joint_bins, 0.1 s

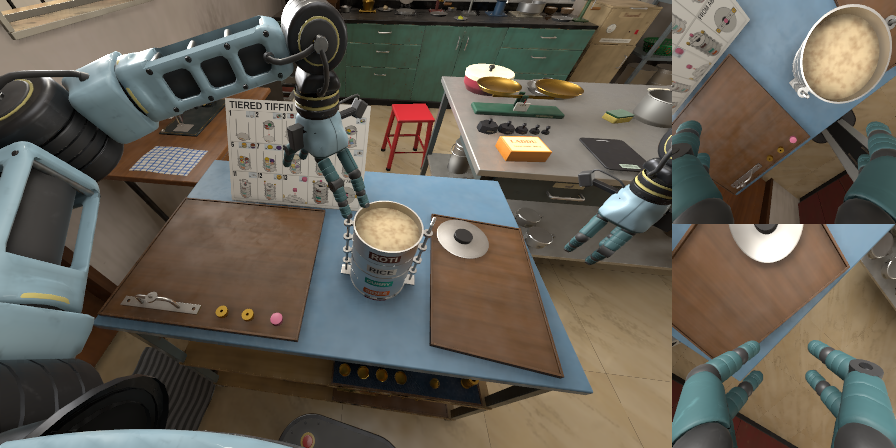R joints 99 52 -99 69 -84 89 -125, 563 -373 174, 0 0 -100, 79 -62 0, 49, tips 19 -32 131, 19 33 131, -19 32 131, -19 -32 131. L joints 106 39 -86 97 -76 101 -65, 469 142 285, 1 0 -100, -57 -82 0, 112, tips 19 86 119, 19 -86 119, -19 -86 119, -19 87 119. Torso joints 663. Base. Head 16 48. Camera 130 21 582, 64 18 -75, 27 -96 0

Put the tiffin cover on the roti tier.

128 128 128 128 128 128 128 111 128 128 128 128 128 128 128 128 128 128 128 128 128 144 130 133 127 132 118 255 128 128 128 128 128 128 128 128 128 128 128 128 128 128 128 128 128 128
